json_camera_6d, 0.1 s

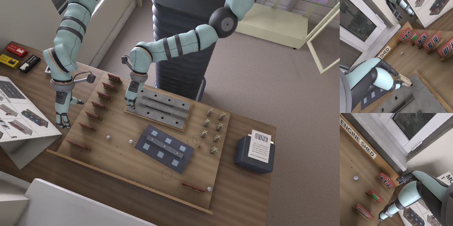R -340 4 647, -4 40 92, -33 86 -39, 81, tips 13 -10 103, 18 89 104, 3 90 105. L -151 -43 745, -8 45 89, 32 -84 45, 2, tips 12 -30 104, 13 -52 105, 6 -38 53. Base. Camera 758, 4 -40 -92
{"right": {"position": [-0.340, 0.004, 0.647], "rotation": [0.944, 0.315, -0.096, -0.327, 0.863, -0.386], "gripper": 0.081, "thumb": [0.013, -0.010, 0.103], "index": [0.018, 0.089, 0.104], "middle": [0.003, 0.090, 0.105]}, "left": {"position": [-0.151, -0.043, 0.745], "rotation": [-0.945, -0.317, 0.078, 0.317, -0.836, 0.447], "gripper": 0.002, "thumb": [0.012, -0.030, 0.104], "index": [0.013, -0.052, 0.105], "middle": [0.006, -0.038, 0.053]}, "base": [0.000, 0.000, 0.000]}

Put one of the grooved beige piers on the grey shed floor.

{"right": {"position": [-0.340, 0.004, 0.647], "rotation": [0.944, 0.314, -0.095, -0.326, 0.863, -0.386], "gripper": 0.081, "thumb": [0.013, -0.010, 0.103], "index": [0.018, 0.089, 0.104], "middle": [0.003, 0.090, 0.105]}, "left": {"position": [-0.151, -0.043, 0.747], "rotation": [-0.945, -0.319, 0.076, 0.319, -0.838, 0.443], "gripper": 0.000, "thumb": [0.013, -0.037, 0.102], "index": [0.014, -0.044, 0.103], "middle": [0.005, -0.037, 0.053]}, "base": [0.000, 0.000, 0.000]}
